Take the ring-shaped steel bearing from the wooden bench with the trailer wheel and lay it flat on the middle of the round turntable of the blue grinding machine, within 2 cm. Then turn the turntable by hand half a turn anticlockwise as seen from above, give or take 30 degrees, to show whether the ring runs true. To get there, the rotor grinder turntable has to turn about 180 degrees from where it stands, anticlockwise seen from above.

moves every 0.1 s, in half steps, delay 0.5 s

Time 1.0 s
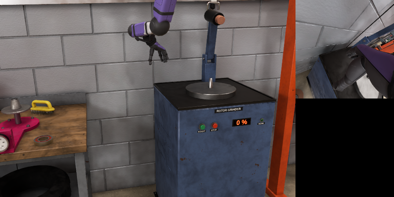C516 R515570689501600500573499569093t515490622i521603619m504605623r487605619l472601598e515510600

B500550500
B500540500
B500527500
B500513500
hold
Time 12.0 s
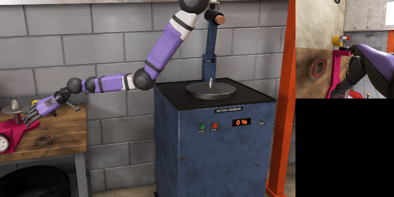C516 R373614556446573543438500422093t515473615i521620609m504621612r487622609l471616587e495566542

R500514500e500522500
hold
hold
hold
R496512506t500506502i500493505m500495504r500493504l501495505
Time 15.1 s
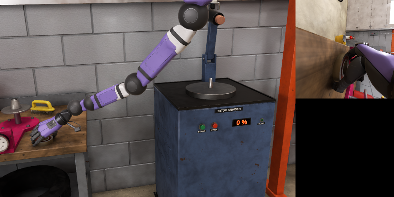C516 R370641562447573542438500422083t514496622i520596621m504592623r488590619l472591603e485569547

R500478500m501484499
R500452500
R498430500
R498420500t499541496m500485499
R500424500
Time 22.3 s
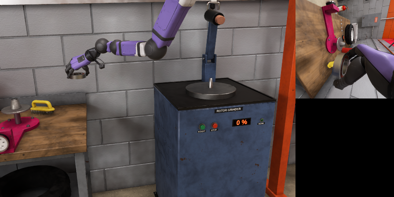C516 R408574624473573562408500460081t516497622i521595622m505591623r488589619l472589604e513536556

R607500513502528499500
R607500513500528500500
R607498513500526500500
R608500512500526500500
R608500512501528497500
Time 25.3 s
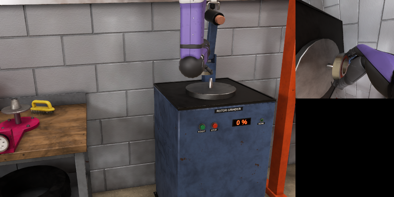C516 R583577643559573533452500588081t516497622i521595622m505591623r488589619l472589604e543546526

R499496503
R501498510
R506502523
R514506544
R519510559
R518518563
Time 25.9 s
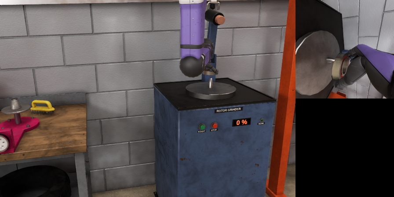C516 R587577643561573531454500589081t516497622i521595622m504590623r488589619l472589604e543546527

R515528554
R510538535
R505546515
R501552502
R498550501
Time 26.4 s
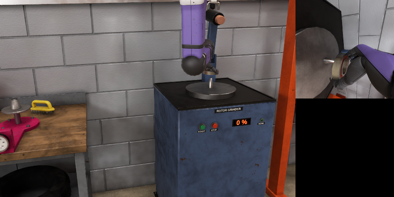C516 R590579654561573531454500589081t516497622i521595622m504590623r488589619l472589604e547545538

R501548502
R500546500
R500534500
R498524501
R499516503
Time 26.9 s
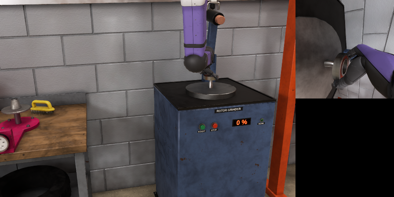C516 R592592660561573531454500589081t516497622i521595622m504590623r488589619l472589604e549544543

R500512500
R500506500
hold
hold
hold
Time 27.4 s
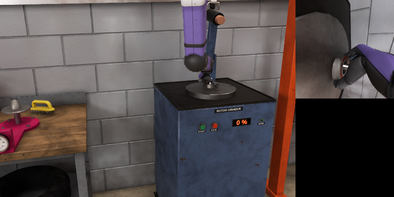C516 R592602660561573531454500589081t516497622i521595622m504590623r488589619l472589604e550544544

Rt500520500i499486502m500493500
R500498500500502500500t501500500i501500500m501500500
R499490498500506500500t500498500i500501500m500501500r500502500l500501499
R496480499500510500500t500498500i500502499m500503500r500503500l500503499
R489462500500518500500t498497500i499503499m500504500r500505500l500504498
R484450502501526502500t498492498i499508498m500512500r500512500l500508497
R473460501502530506500t499486494i500516493m500521494r500520495l499519489
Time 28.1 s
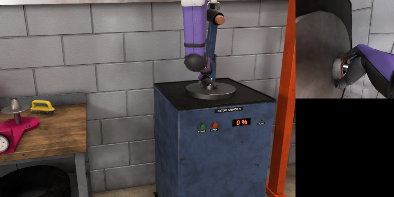C516 R592603660561573531454500589082t515496622i521595622m504591624r488589619l472589604e550544544

R470474506502532512500t502482493i500518490m500522491r500524491l499521486
R473488508504532518500t499489495i500514491r500517492
R478496510506530521500t499494497m500508495r500510494
R476502509508528523500t499498498m500503497l500503497
R472502512508528523500l500501499
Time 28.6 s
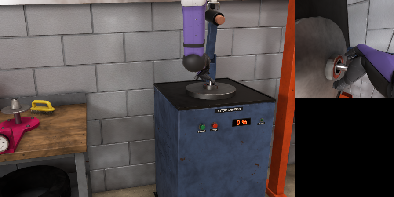C516 R590595660564574521469500595093t514489621i521602620m505600624r488599620l472596602e546544544

R470506511506528523500
R469506513506528523500
R468506511506530523500
R470506511508530523500
R471506513508528523500
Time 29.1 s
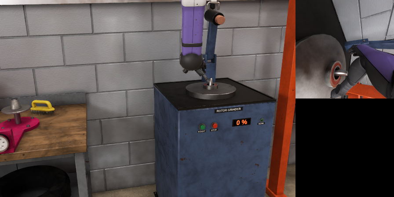C516 R583593662554584509497491600093t514475615i521618610m504620614r488620610l471615588e544543550

R471506513506528523500
R470504511506528523500
R470506511508528523500
R470508511508528523500
R472506510506528523500
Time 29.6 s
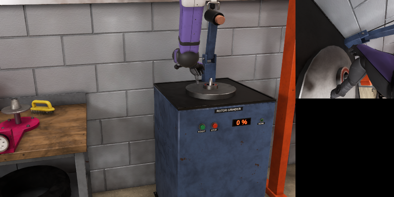C516 R574595664537593502527487595093t515475615i521619610m504620613r488620610l471615588e541541558

R474504509506526523500
R476506509505524520500
R483506506505518513500
R489502504503510509500
R496502499
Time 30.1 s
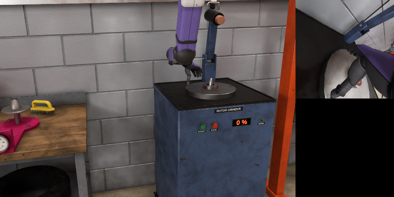C516 R565597667516599502554489584093t515475615i521619610m504620613r488620610l471615588e539538564

hold
hold
R500500500
hold
hold
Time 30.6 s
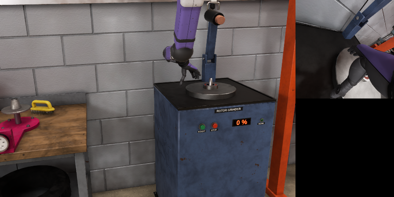C516 R560598669503600504568495573093t515475615i521619610m504620613r488620610l471615588e537537567

hold
R501500497
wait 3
Rt501500500
Rt516510505i501504498m500502500
Rt547537504i503510494m500510497r499504498l499501499
Rt562567490i504513491m500519493r497511493l496502498
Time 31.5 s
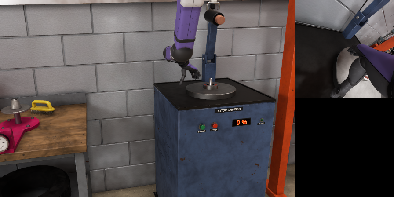C516 R560598669503600505568495574093t515475615i521619610m504620613r488620610l471615588e537537567

Rt549590470i505516487m500525486r496515490l493503497
Rt507593457i503512489r496512490l491505494
Rt477569465i502508492r498509491l493504495
Rt471536483r499505494l496503496
Ri501502497m500502498r499505495l498501498
R500502500t492504499m500502498
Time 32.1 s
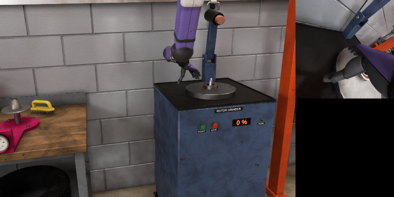C516 R560598669503600504568495574093t570519615i524630603m504634609r486627606l469616587e537537567

R500512500
R500526500
R499546503r500501499
R499562503r501500500
R500560500r501500500
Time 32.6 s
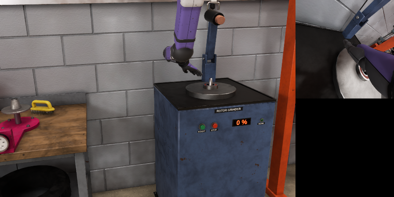C516 R560598669503600504568495574027t557603574i527641592m504649598r482641593l460621580e537537567

R500550500r500499500
R501544502
R499548498m501499502r500500499
R499550492495498504500i500499500m502498503
R497548486490492508500m503496506r501495507
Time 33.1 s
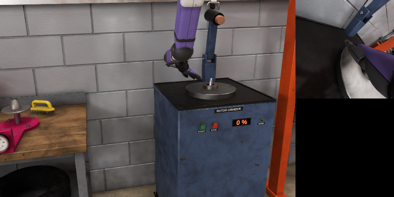C516 R560609669503600504568495574026t555604574i527641591m504649597r483642593l460621580e538536568

R493542475487486511500i501496506m503493510r502493510
R488536466485482512500m504492512
R483534457483480512500m505491513r503491513l500499501
R477534453481480513500i501492511m506490515r503490514
R475534447483480512500i501491512m506488517r503489515l499498502
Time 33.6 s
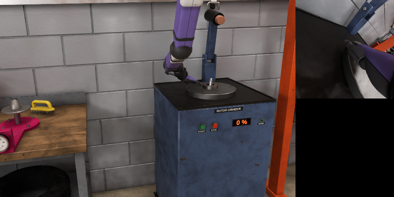C516 R559616670508599511568487572033t555604574i526646585m502657586r481647584l460621580e537535570

R476536445485480512500i502490513m507487519r503490515
R477536442484480510500i502488515r503489515
R478536440482480509500i501487516m507485520r503488516l500496504
R480538437482480509500i501486516m506483521l500497503
R482540437482480509500i500485517m506482522r502487516l500497503
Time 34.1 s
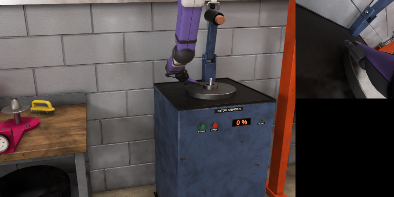C516 R559617666508599511558487580034t555604574i526647582m502658584r481648582l460623578e539540559

R483540434482480509500i500485517m506481522r502486517l501497503
R484542431482482509500i500484517m506478524r502486517l501497504
R486544431481482507500i500484517m505479523r502485518l501498503
R490544429479482506500i499484517m504478523r501483518
R491546429479484506500m504477523r501483518l501498503
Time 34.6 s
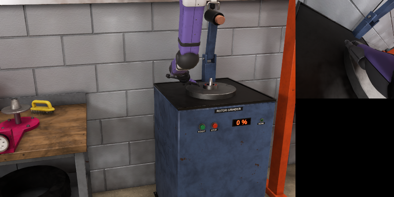C516 R557616659506599513546486588032t555604574i528645585m504657587r483647585l460620580e541544547

R493546426479484506500i498483517m503476524r500484517
R496548425477484506500i498485515m503474524r500483517l500502498
R498548424477484506500i498485515m502474524
R503548425477486506500i498485515m501473524l499503497
R504550422477486506500m500472524r499483516
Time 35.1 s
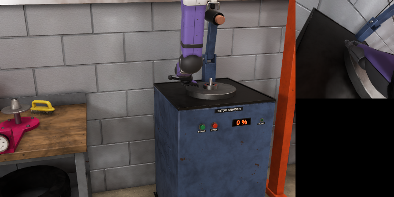C516 R556616651504599515531485594029t555604574i528642590m506654591r484644590l461618584e543546536

R507550423476488504500i497485515m500472524
R508550423474488505500m499472524r499483515
R511550424474490505500m498472524r499483515l500501499
R515550424474490505500i496485514m498471524r499483515l501500500
R517550424474492505500l501500500
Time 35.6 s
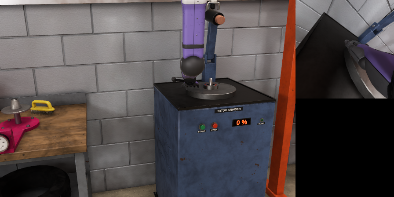C516 R557615643503599516519484597027t555604574i528640592m508652594r484642592l460620582e543546526

R520550425474494505500m497471523r498484514l500500499
R521550427472494506500i495487513l499500500
R523548428472496504500i494487512m496471524r498485513
R526548429473496503500m495471524
R526548431473498503500i493485513m495470524r498485513
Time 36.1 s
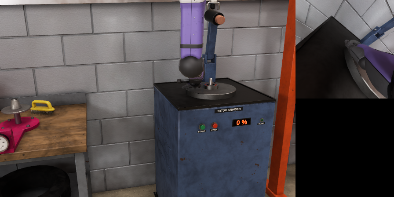C516 R560615635502599517504483598026t555604574i529639593m509651595r484640594l461620581e541546521

R527546433472498504500i493486513m494470525
R528544435472500504500i493486513r498484514l500501499
R527544439472500504500m493469525
R525544444473502503500i493486513m492470525
R518544455
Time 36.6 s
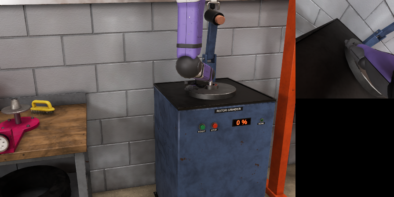C516 R565615627501599517492483598027t555604574i529640592m510651595r483641593l460620581e538546520

Rm492470525r500484514
Rm491470524r501484514
Rm491470524r502484514
R506542470m490470524
R515542465471508502500m490470524r503485514
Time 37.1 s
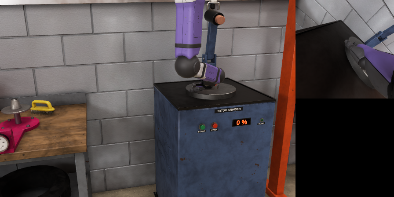C516 R570615620499598518483483597027t555604574i526640592m508652595r480641593l460621580e538546522

R523540458470504500500i496486513m489470524r504485514
R535540449470500500500
R542540445471500502500i496486513m489469524r504487513
R548538445471500502500i497487513m489470524
R551538446470500500500
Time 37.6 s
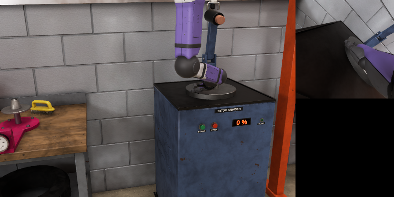C516 R570615619499598518483482597026t555604574i525639593m507651595r480640594l460621580e538546522

R554536449472500499500m488469525r503487513
R555536451474502499500m488469525r503487513
R558534456474502499500m488469525
R559534458472500499500i497485515
R563532463474500499500i498485515m488468526
